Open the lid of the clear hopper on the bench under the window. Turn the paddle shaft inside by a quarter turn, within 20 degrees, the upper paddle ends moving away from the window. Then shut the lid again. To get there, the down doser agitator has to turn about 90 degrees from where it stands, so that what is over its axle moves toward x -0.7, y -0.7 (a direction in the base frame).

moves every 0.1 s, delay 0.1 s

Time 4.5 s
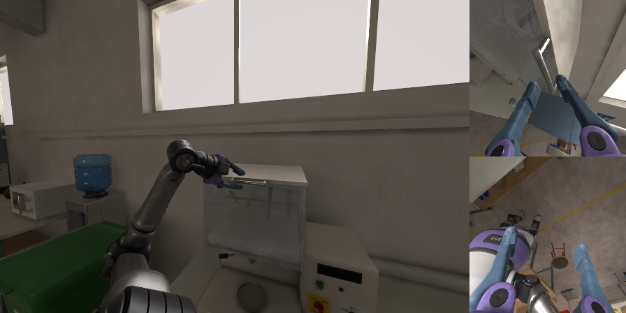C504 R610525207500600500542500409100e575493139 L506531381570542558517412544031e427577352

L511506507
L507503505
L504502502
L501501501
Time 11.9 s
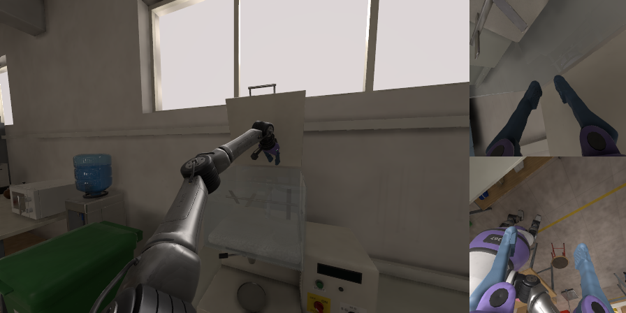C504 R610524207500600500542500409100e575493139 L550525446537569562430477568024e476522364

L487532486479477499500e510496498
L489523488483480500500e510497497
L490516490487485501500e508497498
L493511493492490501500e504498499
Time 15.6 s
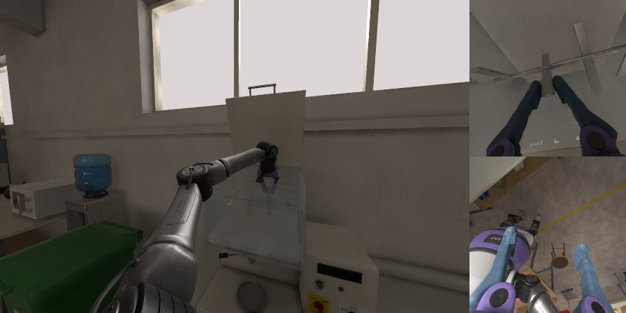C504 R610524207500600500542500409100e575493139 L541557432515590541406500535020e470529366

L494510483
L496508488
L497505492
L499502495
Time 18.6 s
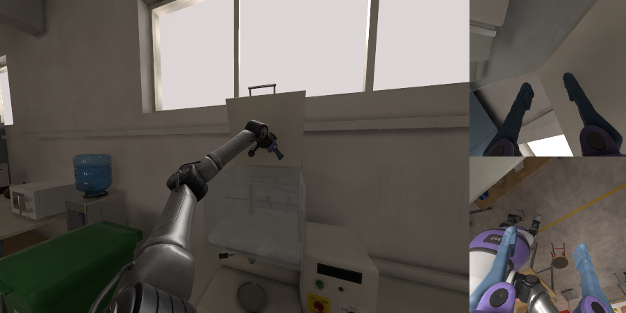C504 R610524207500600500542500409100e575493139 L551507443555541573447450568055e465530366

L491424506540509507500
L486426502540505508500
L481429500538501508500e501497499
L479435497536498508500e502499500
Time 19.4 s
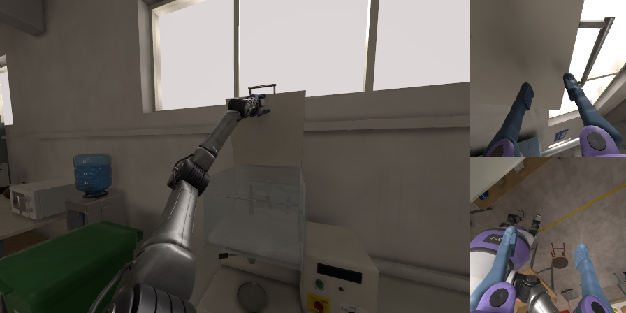C504 R610524207500600500542500409100e575493139 L536449443558471576473405485055e466526365

L482469493519492504500e500498499
L485477495515493503500e500499500
L489484497511495502500e501498501
L493491498506497502500
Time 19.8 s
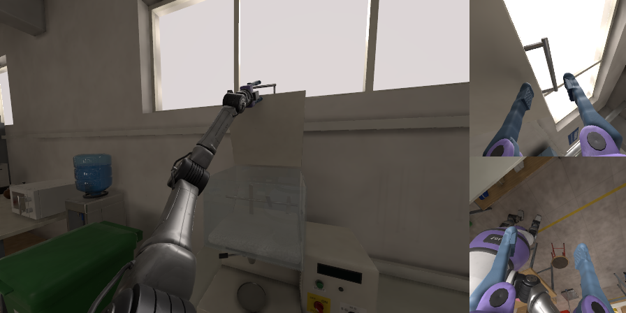C504 R610524207500600500542500409100e575493139 L528436440552454572481411457055e466525364

L497496499
hold
hold
hold
L504497506500500500469
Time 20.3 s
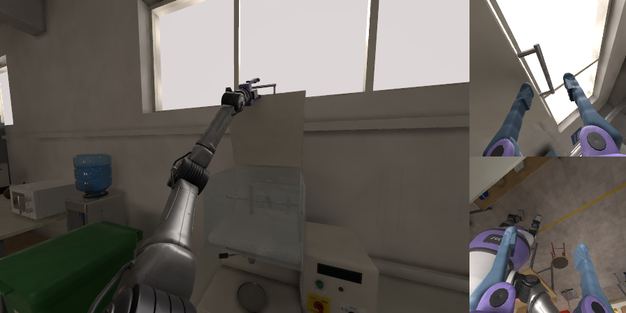C504 R610524207500600500542500409100e575493139 L527434440552453571483413454055e466524364

L509493511
L514489516
L516487519
L512489515
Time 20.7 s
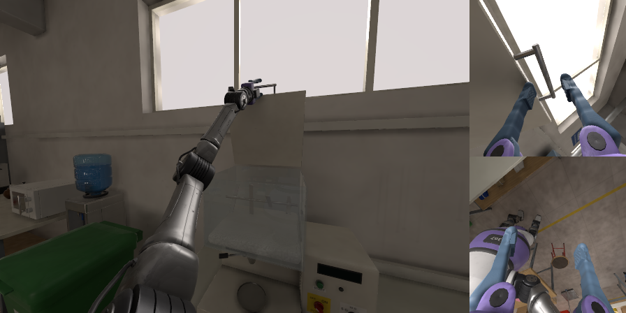C504 R610524207500600500542500409100e575493139 L531432444552453571483413454034e472519362

L507493509
L502497505
hold
hold
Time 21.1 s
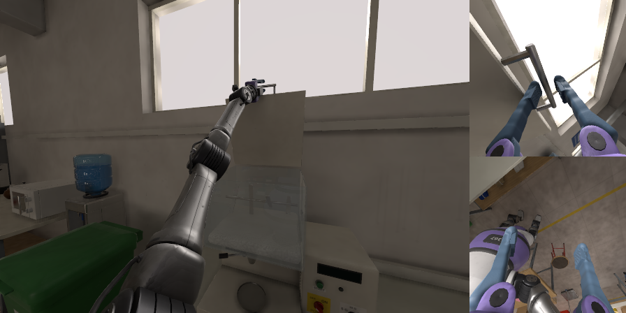C504 R610524207500600500542500409100e575493139 L534428449552453571483413454024e482511358

L501500500
L501500500500500500476
hold
hold
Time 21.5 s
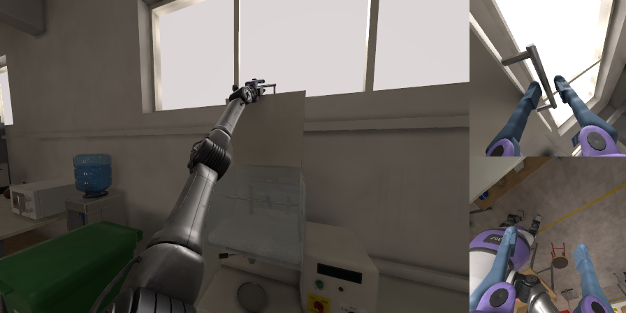C504 R610524207500600500542500409100e575493139 L534428449552453571483413454024e483511357

hold
hold
hold
L499499497
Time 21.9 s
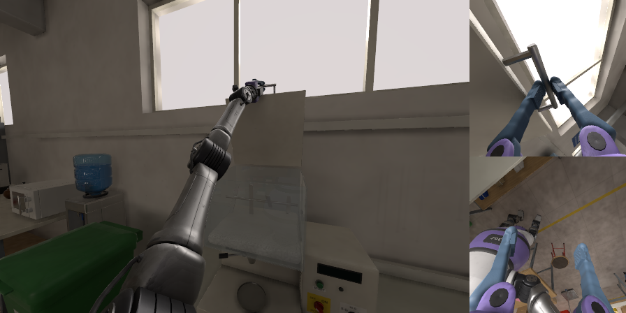C504 R610524207500600500542500409100e575493139 L534429449552453572484413454011e483511357

L496502490499502501500
L493507482497504503500
L489514470493506505500
L486521461490507506500
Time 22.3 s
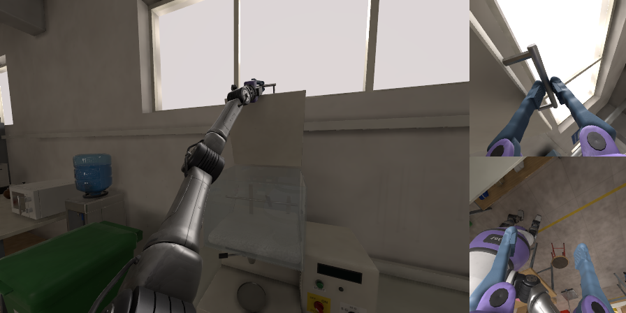C504 R610524207500600500542500409100e575493138 L533430445554455571484412456011e476515360

L485526458490506506500
L485529457490506506500
L486532458489506506500
L486535460489505506500
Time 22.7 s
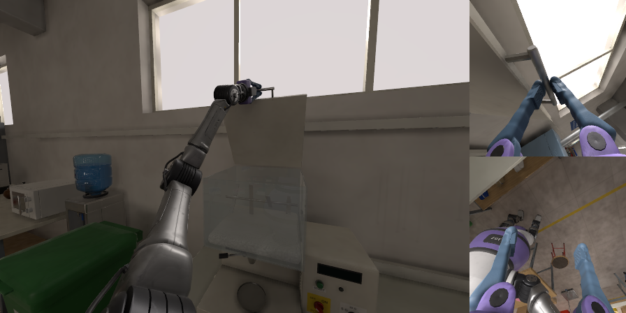C504 R610524207500600500542500409100e575493139 L527441428564470571489405470011e459527364

L487538462488504505500
L488540464487504505500
L489542467487503505500
L490545469488502505500
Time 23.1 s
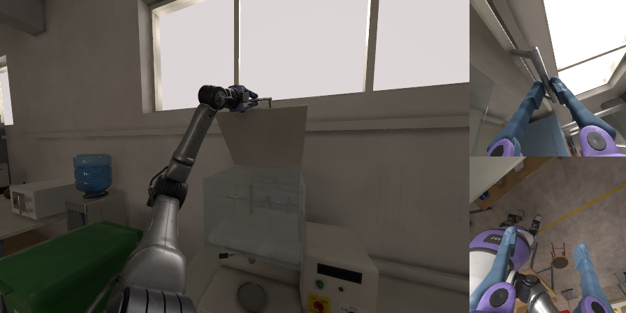C504 R610524207500600500542500409100e575493139 L520457411569487571495401487011e449537365

L491547472487502505500
L492549475487501505500
L493551479487501506500
L494552481487502506500
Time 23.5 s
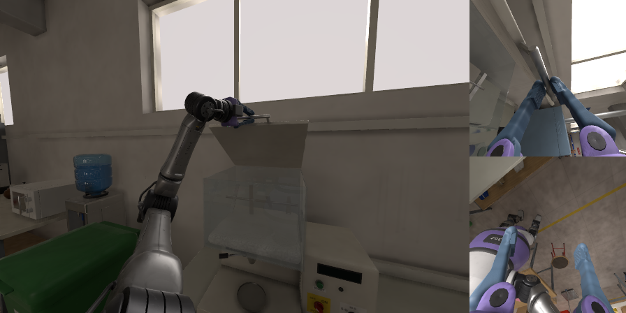C504 R610524207500600500542500409100e575493139 L515477397571503571500400504010e442548364

L495554485487502505500
L496556488487501505500
L498557491487501505500e487528491
L499557495487502505500e489528490
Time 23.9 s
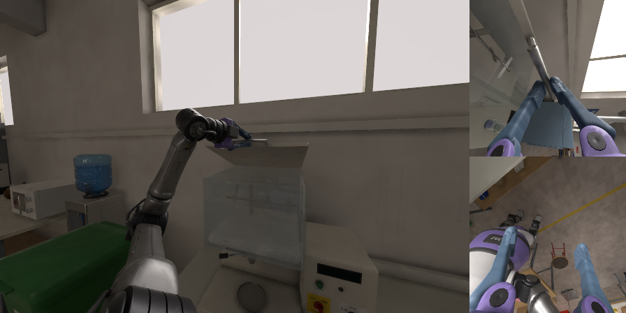C504 R610524207500600500542500409100e575493139 L512499388571519568507402520009e435559361

L500555498487502505500
L501552502488501504500
L502544504491501503500
L503535506492501503500
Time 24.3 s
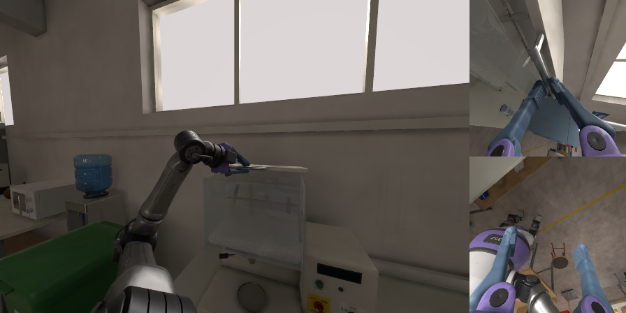C504 R610524207500600500542500409100e575493139 L510522384570535562513408537006e430571356

L503525507e497510494
L503520508496500502500
L503514509497500501500
hold
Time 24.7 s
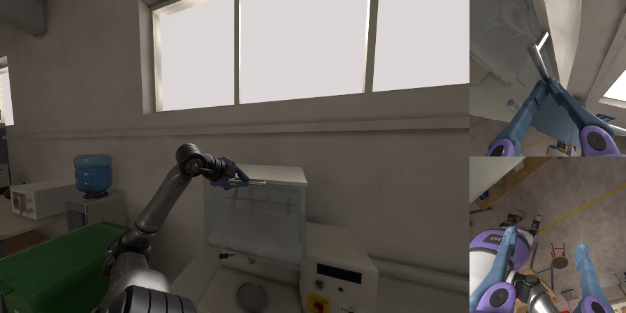C504 R610525207500600500542500409100e575493140 L510532383570540559516411543000e427577353

hold
hold
L504508509498500501540
L504508509498500501540
L504508509498500501540
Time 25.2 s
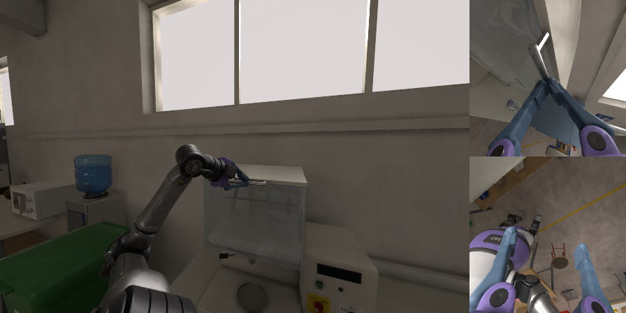C504 R610525207500600500542500409100e575493140 L510532383570540559515411543001e427577352

L505506510499500501540
L502500503500501500540
L499497498500500500540
L499498499500500500536
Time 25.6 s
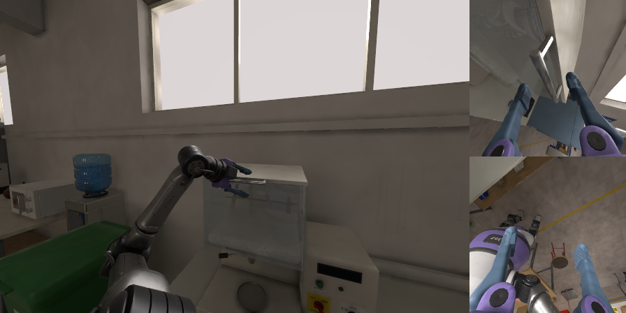C504 R610524207500600500542500409100e575493139 L511534385570542558516412544076e427577351

hold
hold
hold
L498497497
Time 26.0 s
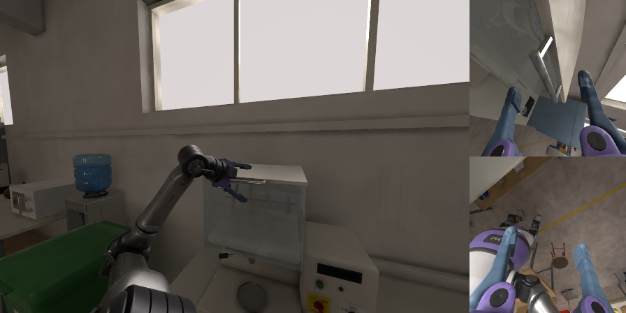C504 R610524207500600500542500409100e575493138 L511534385570542558517412544100e427576351

L492494493
L485490488
L479484482
L475480478
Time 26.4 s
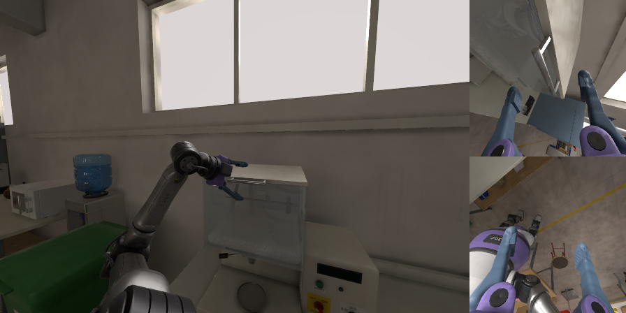C504 R610524207500600500542500409100e575493139 L506530381570542558516412544100e427576351

L474480478e500491503
L478484482e497490501
L485489487e496491500
L491493493
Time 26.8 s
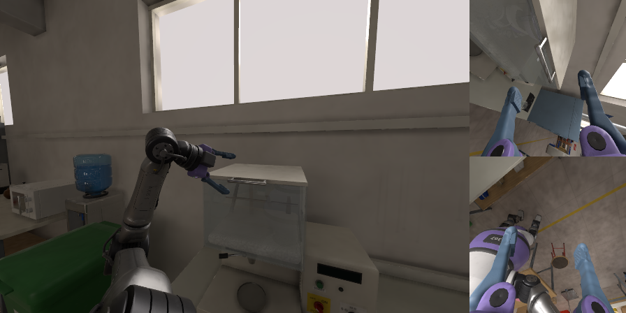C504 R610525207500600500542500409100e575493139 L496523372570542558516412544100e427573352

L497497497
hold
L500500500
hold
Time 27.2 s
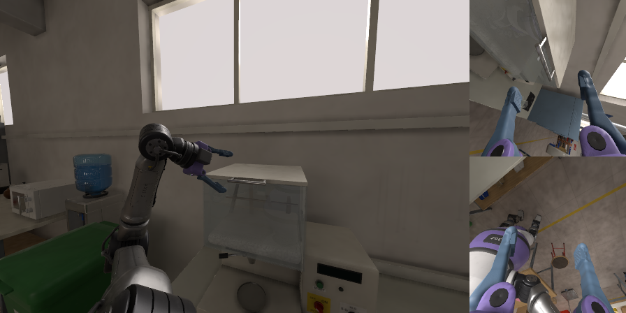C504 R610524207500600500542500409100e575493139 L494521371570542558517412544100e426571353

hold
hold
hold
hold
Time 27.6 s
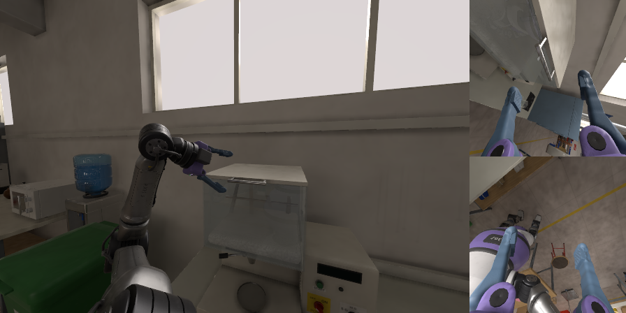C504 R610524207500600500542500409100e575493139 L494521371570542558517412544100e426571353

hold
hold
hold
hold
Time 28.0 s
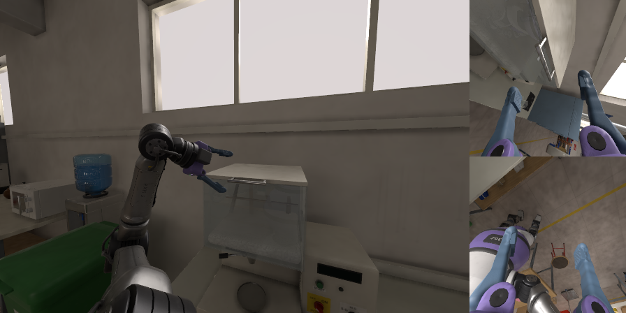C504 R610524207500600500542500409100e575493139 L494521371570542558516412544100e426571353

done
